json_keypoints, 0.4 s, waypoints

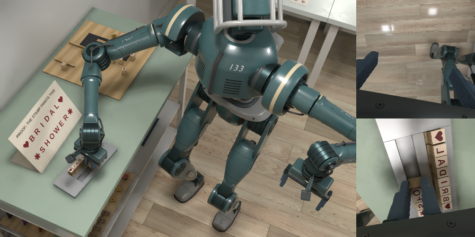R 524 -239 50, 2 -13 -99, 11 -98 13, 17. L 296 433 302, 0 0 -100, 0 -100 0, 110. Base. Camera 1044 499 1456, -50 -35 -79, -63 78 5
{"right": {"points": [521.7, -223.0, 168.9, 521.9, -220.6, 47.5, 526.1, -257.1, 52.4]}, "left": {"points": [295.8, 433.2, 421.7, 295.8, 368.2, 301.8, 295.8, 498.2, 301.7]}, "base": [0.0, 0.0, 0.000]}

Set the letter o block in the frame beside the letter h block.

{"right": {"points": [521.5, -226.9, 165.0, 522.1, -228.1, 44.6, 524.5, -247.8, 46.4]}, "left": {"points": [295.8, 433.3, 421.7, 295.8, 368.2, 301.8, 295.9, 498.2, 301.7]}}
